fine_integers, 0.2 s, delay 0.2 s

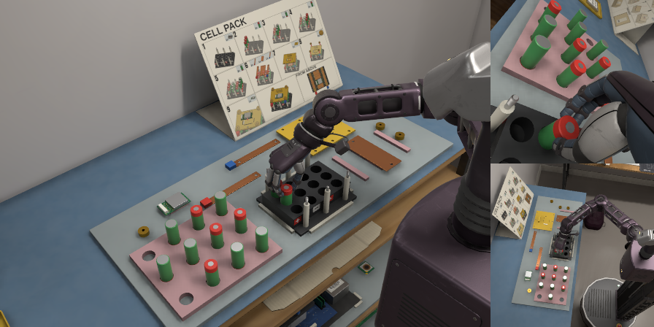R 490 -133 947, 0 1 -100, 34 94 1, 19, tips 13 24 104, 20 56 105, 5 56 105, -9 36 47, -18 35 42. Base. Camera -83 443 1708, 59 -48 -65, -66 -75 -4
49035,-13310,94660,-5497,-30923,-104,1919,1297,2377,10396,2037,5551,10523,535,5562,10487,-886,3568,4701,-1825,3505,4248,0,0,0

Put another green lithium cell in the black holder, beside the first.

49005,-13313,93977,-5499,-30932,-105,442,1346,2823,10295,1986,5244,10471,534,5353,10435,-904,3587,4676,-1771,3438,4305,-14,4,0
